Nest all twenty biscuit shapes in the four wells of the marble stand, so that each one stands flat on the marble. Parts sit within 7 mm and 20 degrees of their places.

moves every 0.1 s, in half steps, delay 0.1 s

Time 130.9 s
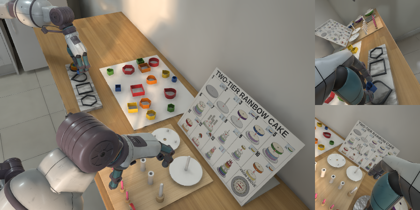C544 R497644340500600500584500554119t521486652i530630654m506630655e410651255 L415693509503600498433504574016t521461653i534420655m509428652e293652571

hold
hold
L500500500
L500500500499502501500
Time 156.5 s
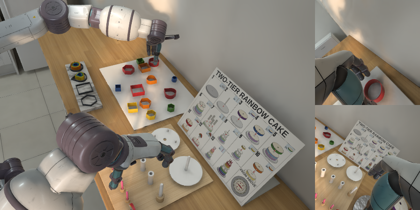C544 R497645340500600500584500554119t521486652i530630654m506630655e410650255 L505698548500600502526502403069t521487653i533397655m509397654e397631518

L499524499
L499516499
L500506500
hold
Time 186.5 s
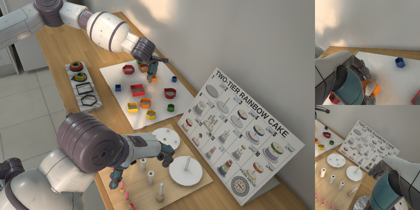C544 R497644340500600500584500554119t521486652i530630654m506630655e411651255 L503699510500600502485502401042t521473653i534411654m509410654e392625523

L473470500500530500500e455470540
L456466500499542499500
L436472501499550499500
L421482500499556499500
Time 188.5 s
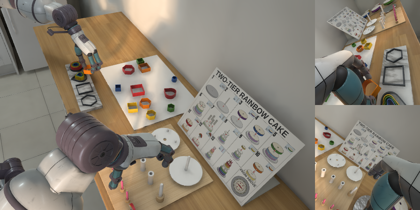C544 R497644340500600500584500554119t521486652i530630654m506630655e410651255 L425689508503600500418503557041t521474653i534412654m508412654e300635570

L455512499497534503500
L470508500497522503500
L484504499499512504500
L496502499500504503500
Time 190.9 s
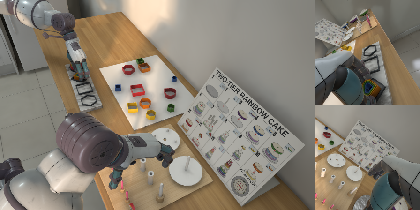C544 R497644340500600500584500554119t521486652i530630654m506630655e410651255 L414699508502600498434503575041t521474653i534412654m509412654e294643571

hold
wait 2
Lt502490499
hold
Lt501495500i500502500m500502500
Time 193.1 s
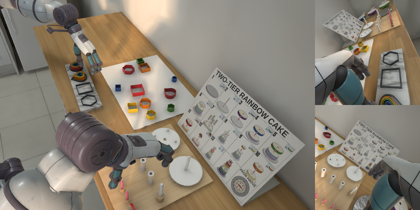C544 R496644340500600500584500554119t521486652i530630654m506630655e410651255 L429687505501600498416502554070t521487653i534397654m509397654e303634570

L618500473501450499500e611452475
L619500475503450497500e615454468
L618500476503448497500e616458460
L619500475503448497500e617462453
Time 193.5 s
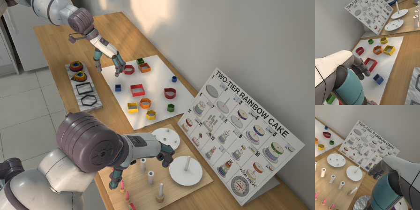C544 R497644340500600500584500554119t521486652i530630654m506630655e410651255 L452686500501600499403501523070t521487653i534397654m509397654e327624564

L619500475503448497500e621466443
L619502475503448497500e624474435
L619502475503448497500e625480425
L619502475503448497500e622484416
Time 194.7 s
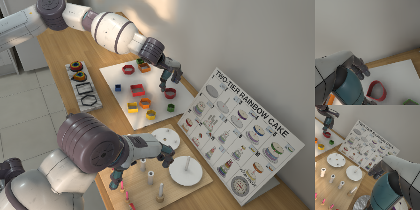C544 R497645340500600500584500554119t521486652i530630654m506630655e411651255 L526691484501600500437501422070t521487653i534397654m509397654e400622509

hold
L500502500
L500500500500500500500
hold
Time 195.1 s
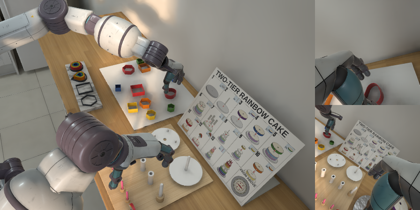C544 R496644340500600500584500554119t521486652i530630654m506630655e410651255 L527692484502600501440502420070t521487653i534397654m509397654e403624505

hold
L499510501
L497524503501498501500
L497532503
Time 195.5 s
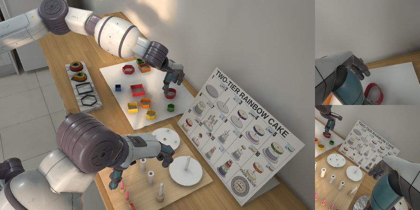C544 R497644340500600500584500554119t521486652i530630654m506630655e410651255 L527693484501600501440502420070t521487653i534397654m509397654e403624505

L500530500
L500528500
L500528500
L500520500e500506500
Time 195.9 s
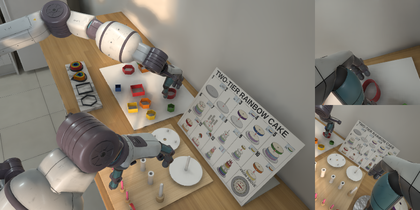C544 R497644340500600500584500554119t521486652i530630654m506630655e410651255 L527700484501600502441502419070t521487653i534397654m509397654e404628505

Le500496497
hold
hold
Li500501500
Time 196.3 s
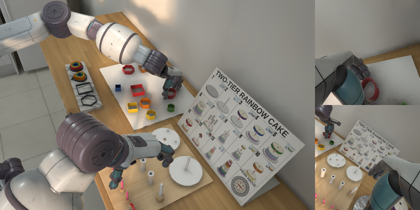C544 R497644340500600500584500554119t521486652i530630654m506630655e411651255 L527702485501600502441502419070t521487653i534397654m509397654e404628505

Lt500497500i500504500m500504500
Lt500493500i500508500m500507500
Lt500490500i500510500m500510500
Lt500490500i500505500m500505500
Lt500497500i500504500m500505500
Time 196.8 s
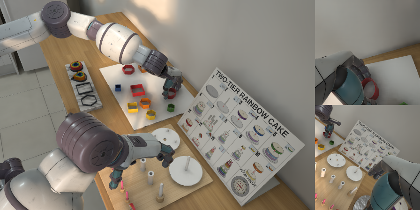C544 R497644340500600500584500554119t521486652i530630654m506630655e411651255 L527702484501600502441502419057t521481654i534405655m509404654e404628505

Lt500500499i500501500m500501500
Lt500496499i500503499m500503499
Lt501491499i499504500m500503499
L500486500t501490499m500504499
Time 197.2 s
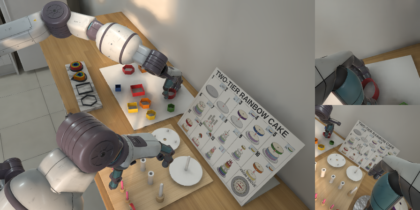C544 R497644340500600500584500554119t521486652i530630654m506630655e411651255 L527702484501600502441502419053t521480653i534407654m509406654e404628505

L500466500t501489499i499505500m500505499
L496454502500496500500i500507499m499506499
L487454502500492500500t500490499
L465458508500486500500e481464515
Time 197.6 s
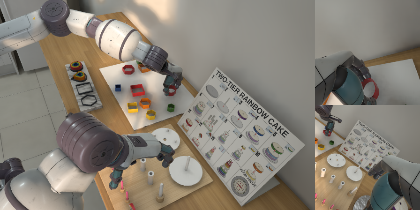C544 R497644340500600500584500554119t521486652i530630654m506630655e411651255 L527696485501600502442502419050t522478653i533408655m509407654e404626505

L434464515500480500500e466452534
L403474522500474500500e452450551
L379488524499468501500e444460563
L369496526500466503500e440462562
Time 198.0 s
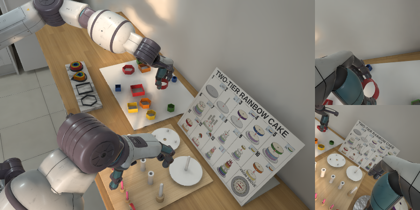C544 R497645340500600500584500554119t521486652i530630654m506630655e410651255 L514688487502600502454503411049t521478653i534409655m508408654e397616512

L369500526500466503500e441468557
L369500526499466504500e442472553
L368502527499466504500e440478553
L368500527499466504500e438482552
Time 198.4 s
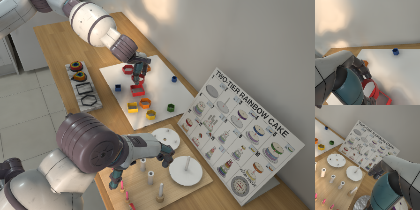C544 R497645340500600500584500554119t521486652i530630654m506630655e410651255 L485687493503600502478503403049t521478653i534409655m508408654e383609526

L368502527500466506500e439484547
L368500527500466506500e437482545
L366502526499466504500e434488545
L366502526499464504500e432496546
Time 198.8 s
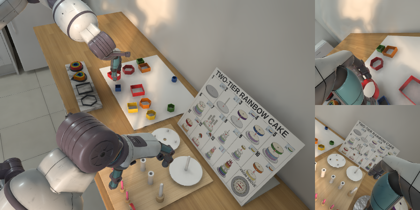C544 R497644340500600500584500554119t521486652i530630654m506630655e410651255 L456687499502600502503502400049t521478653i534409655m508408654e368605537

L368506527500464506500e432496543
L378508526500468506500e433496539
L392514522499472504500e440504535
L416516517499478504500e453506527
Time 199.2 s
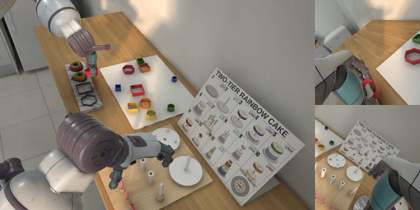C544 R497644340500600500584500554119t521486652i530630654m506630655e410651255 L428688505501600503528502404049t521478653i534409655m508408654e353604547

L442514512499484504500
L468510505499490504500
hold
hold
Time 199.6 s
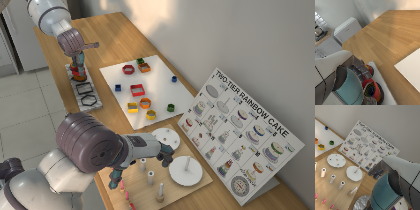C544 R496644340500600500584500554119t521486652i530630654m506630655e410651255 L415691507500600502540501408049t521478653i534409655m508408654e345605551

hold
L499504501
L497508503
L497510503500498500500
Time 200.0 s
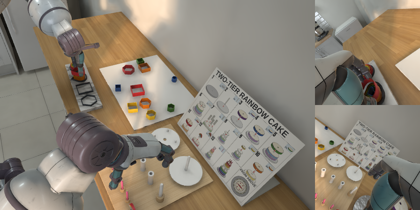C544 R497644340500600500584500554119t521486652i530630654m506630655e410651255 L414691507499600502540502408049t521478653i534409655m508408654e345605551

L497510500
L499510499
L500512500
L500512500
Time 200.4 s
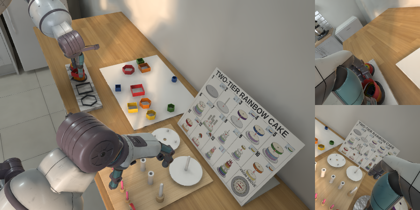C544 R497644340500600500584500554119t521486652i530630654m506630655e410651255 L414693508499600502541502409049t521478653i534409655m508408654e345607552

L500512500500498500500
L500498500500500500500
hold
hold
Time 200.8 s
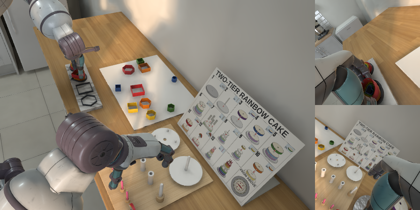C544 R497645340500600500584500554119t521486652i530630654m506630655e410651255 L414695508499600502541502409049t521478653i534409655m508408654e346607552

hold
hold
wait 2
L501498499
L504498498
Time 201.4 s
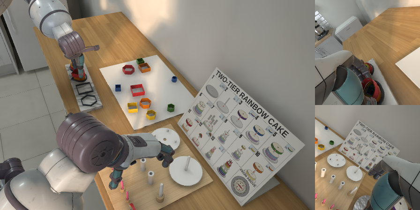C544 R497644340500600500584500554119t521486652i530630654m506630655e410651255 L414694508499600502541502409049t521478653i534409655m508408654e345607552

L503502500i498506499m501504500
L500508500
L500512500
L500512500500498500500
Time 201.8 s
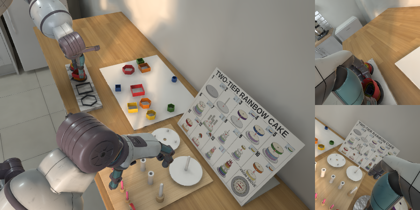C544 R497644340500600500584500554119t521486652i530630654m506630655e410651255 L414695507499600502541502409049t521478653i534409655m509408654e346608552

L500512500500496500500
L500510500
L499510501
L499512501
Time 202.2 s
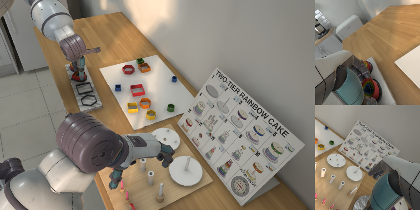C544 R497644340500600500584500554119t521486652i530630654m506630655e410651255 L414697507499600502542502409049t521478653i533409655m509408655e347609552

L500512500
L500512500
L500510500
L500500500
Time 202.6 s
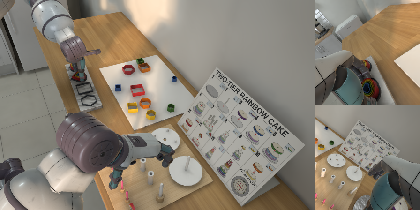C544 R497644340500600500584500554119t521486652i530630654m506630655e410651255 L414699508499600502542502409049t521478653i533409654m509408654e348610552

hold
hold
hold
hold
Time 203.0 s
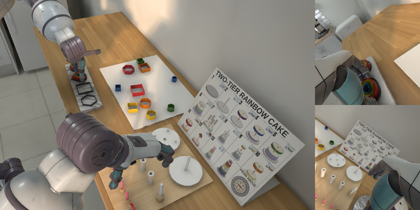C544 R497645340500600500584500554119t521486652i530630654m506630655e410651255 L414699508499600502542502409049t521478653i533409654m509408654e348610552

hold
Lt500494499i500503499m500502499
L500502500t500499500i500501500m500501500
Lt500501500i500499500m500499500
hold
Lt500501500i500498500m500499500
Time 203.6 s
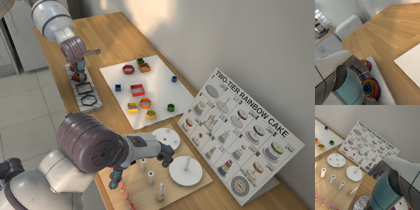C544 R497644340500600500584500554119t521486652i530630654m506630655e410651255 L414699508499600502542502409051t521480653i534409654m509408654e348610552

Lm500498500
Lt500504500i499495500m500494500
L500496500t500507500i500491500m500490500
L500480500i500493500m500489500
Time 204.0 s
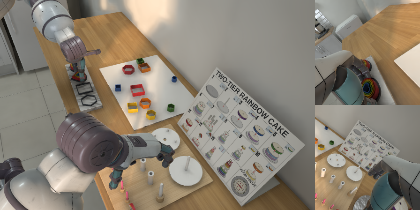C544 R497644340500600500584500554119t521486652i530630654m506630655e410651255 L414699508499600502542502409055t521482653i534406655m509406654e348610552

L500462500t500502500m500495500
L500454500m500500501
L500454500m500502500
L500472500
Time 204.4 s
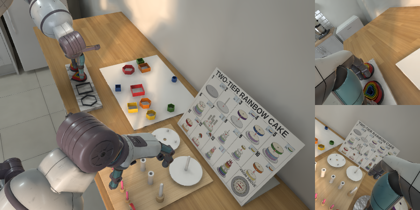C544 R497644340500600500584500554119t521486652i530630654m506630655e410651255 L414693508499600502542502409068t521486653i534399655m509397654e345607552

hold
hold
hold
L500498500
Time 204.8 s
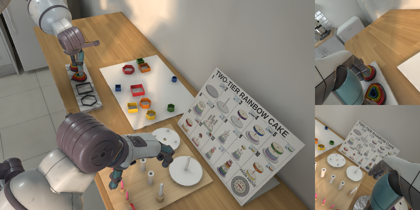C544 R497645340500600500584500554119t521486652i530630654m506630655e410651255 L414689508499600502542502409067t521486653i534399655m509398654e344606552

hold
L500498500
hold
hold
Li500498500m500501500
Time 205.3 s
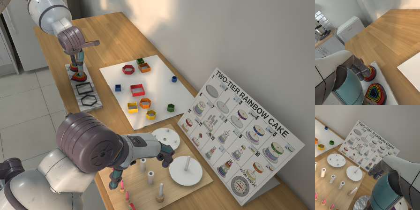C544 R497644340500600500584500554119t521486652i530630654m506630655e410651255 L414689508499600502542502409067t521486653i534399655m509398654e344606552

Lt500506501i497491502m499513497
Lt501516501i494481501m498532478
Lt501520500i492481500m499541456
Lt501520498i493485498m501531452
Lt500513498i494490497m502515466
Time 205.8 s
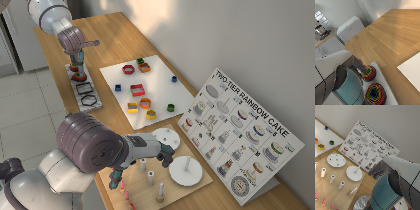C544 R497644340500600500584500554119t521486652i530630654m506630655e410651255 L414689508499600502542502409074t522501654i528380656m507431631e344606552

Lt500507498m501505485
Lm500502492
Lm500500495
hold
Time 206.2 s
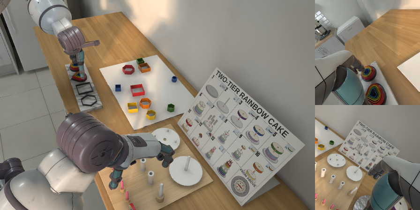C544 R497644340500600500584500554119t521486652i530630654m506630655e410651255 L414689508499600502542502409084t522513652i522371653m508446597e344606552

L504498501500502500500t500493501i500502500
L524492501500510500500t499490502i499505502e508490491
L548486501500518500500t499488501i499507501
L577488503500528500500t500488500i500509501
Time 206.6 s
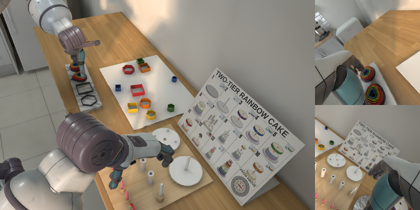C544 R496644340500600500584500554119t521486652i530630654m506630655e410651255 L416688508499600502539502408078t522508653i522373653m509446593e345605551

L602494505500538500500t500489500i500510501
L619498507501544499500t500490500i500510500e547502476
L628500507501546499500t500490500i500511500e549502474
L630500507500548497500t500489500i500511500e546510477
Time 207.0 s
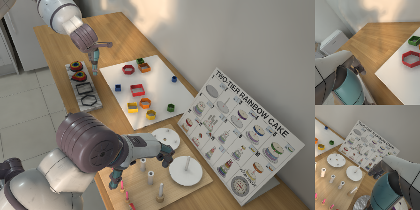C544 R497644340500600500584500554119t521486652i530630654m506630655e410651255 L437686509498600502514502401058t521494653i521386655m509446593e354605547

L630502507501548496500t500489500i500511500e543514480
L630502507501548496500t500490500i500511500e543518480
L630500507501550496500t500491500i500511500e542522482
L632502508500550494500t500492500i500511500e542526482
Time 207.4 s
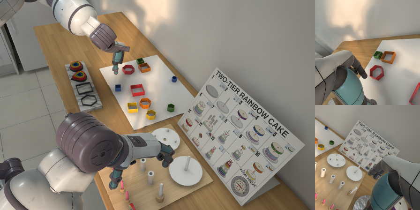C544 R497644340500600500584500554119t521486652i530630654m506630655e410651255 L466686510498600502478502402037t521481653i521400655m509446593e365608541

L632502508500548494500t500492500i501510500e540526480
L632500508500548494500t500499500i500503500m500500499e545534479
L632502508500548494500t500502500i500501500e549538474
L632506508500548494500t500499500i500502500e551546471
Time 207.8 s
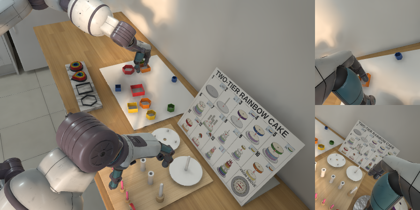C544 R497644340500600500584500554119t521486652i530630654m506630655e410651255 L494686511499600502445501417023t521472653i522411655m509446593e376614535

L628510507501548493500t500499500i500502500e554552468
L616518507501544493500t501494499i501506499m500500499e551552466
L598524506500538494500t500498500i500501500m500500501
L570524505500526494500t500497500i500503500m500500501
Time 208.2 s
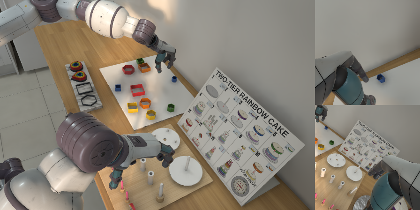C544 R497644340500600500584500554119t521486652i530630654m506630655e410651255 L522688512500600502419502441022t522472653i522413655m509446592e389624527

L543520504500516494500t500501500i500499500
L521510503500510494500t499500500
Li500499500
hold
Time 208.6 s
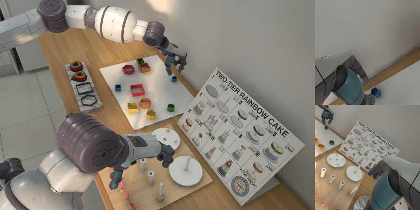C544 R497645340500600500584500554119t521486652i530630654m506630655e410650255 L533692513502600502412503453020t522470653i523414654m509446593e395632522

hold
hold
hold
L501502499
hold
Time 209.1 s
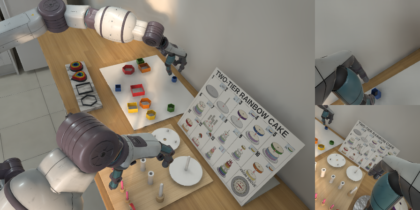C544 R497645340500600500584500554119t521486652i530630654m506630655e410650255 L533692513503600502412504454020t521470653i523414655m509446593e394632523

hold
L500502500
hold
hold
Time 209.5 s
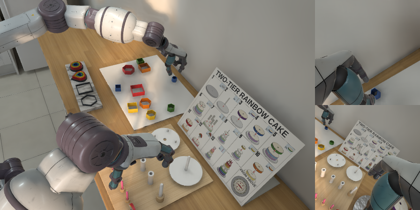C544 R497644340500600500584500554119t521486652i530630654m506630655e410650255 L533692513503600502412504454020t521470653i523414655m509446593e394632522

L501514499
L503526497
L501532499
L500528500
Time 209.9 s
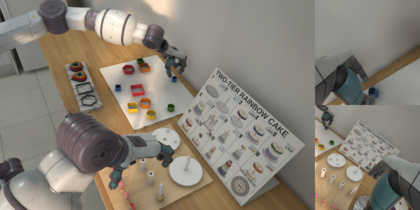C544 R497644340500600500584500554119t521486652i530630654m506630655e410650255 L533696513503600502412504454020t521470653i523414655m509446593e395634522

L500526500e504506498
L499524499
L499514499
L500506500
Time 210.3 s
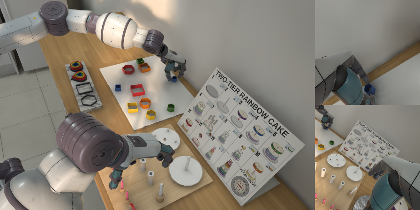C544 R497644340500600500584500554119t521486652i530630654m506630655e410651255 L533702513503600502412504453020t521470653i523414655m509446593e395636523

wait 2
Lt501498500i500501500
Lt500495500i500504500
Lt500492500i500508500
Lt500490500i501510500
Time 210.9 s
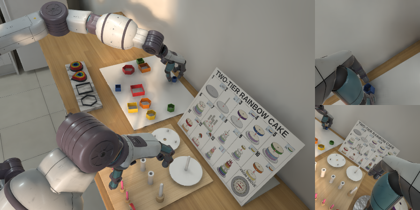C544 R497644340500600500584500554119t521486652i530630654m506630655e410651255 L533702513503600502412504453016t521467653i523416655m509446593e395636523

Lt500498500i500502500m500500499
Lt501495499i501505499m500500497
Lt501492497i501508497m500501496
Lm500500496
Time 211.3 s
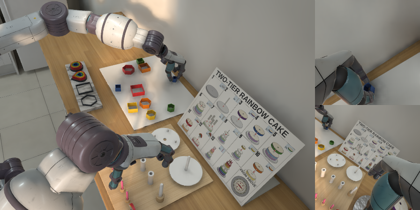C544 R497644340500600500584500554119t521486652i530630654m506630655e410651255 L533702513503600502412504453008t521462653i523421655m509446591e395636523

L500496500t501491498i501508498m500500496
L500478500m500500496
L500460500m500500496
L494452497499504501500m500500496
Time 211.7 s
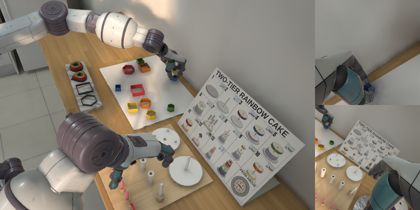C544 R497645340500600500584500554119t521486652i530630654m506630655e410651255 L533699513503600502412504454007t521461653i523422654m509446586e395636523

L483456492499510501500
Re501500501 L457462482500518500500i501509498m500500496e460468540
L429468467500526500500e441460557
L404476457500532500500e425470572
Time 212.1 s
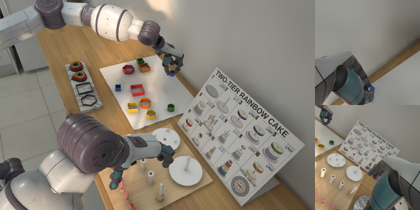C544 R497645340500600500584500554119t521486652i530630654m506630655e410651255 L527690509503600502407504463007t521461653i523422655m509446581e390631527

L386488449499534501500m500499498e415484577
L381498446497536503500e415490571
L382500445497538503500e417492562
L382500445497538503500e420500557
